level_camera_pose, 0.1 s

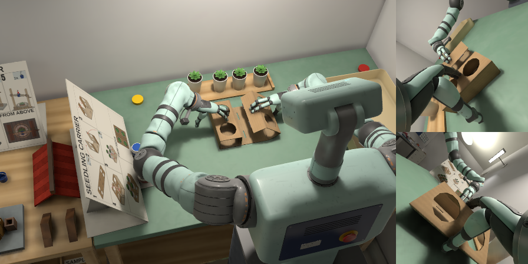R 251 1317 1040, -54 83 -13, -81 -55 -18, 81, tips 13 -10 103, 18 93 102, 4 94 102. L 65 1307 995, 11 99 3, -97 11 -22, 81, tips 13 14 102, 18 -92 103, 4 -92 104. Base. Camera 1363, 1 81 59, 100 -1 0
R563829510446583487419445482081t500500500i500500500m500500500 L516827499511599503403511478081t500500500i500500500m500500500 B500500500

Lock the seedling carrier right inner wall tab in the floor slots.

R559828509459591490412458480074t499508502i500496501m500498500 L516828499509600502403509478081m500503502
